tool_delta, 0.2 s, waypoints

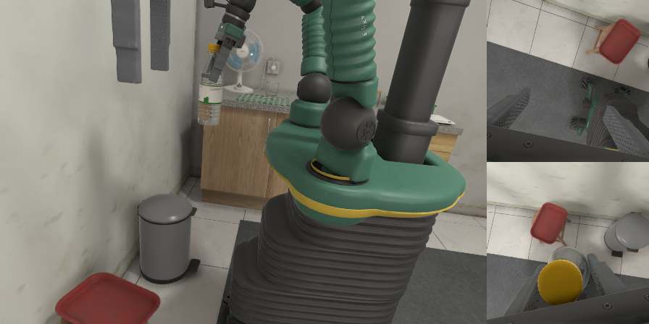R -78 124 945, -32 94 -8, -25 -1 97, 59. L -118 52 424, 0 100 1, 4 -1 100, 110. Base. Camera 1162, 4 37 93, 100 -10 0

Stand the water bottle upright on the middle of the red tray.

R500501498500500500498 L499502499501500500500 B496536535
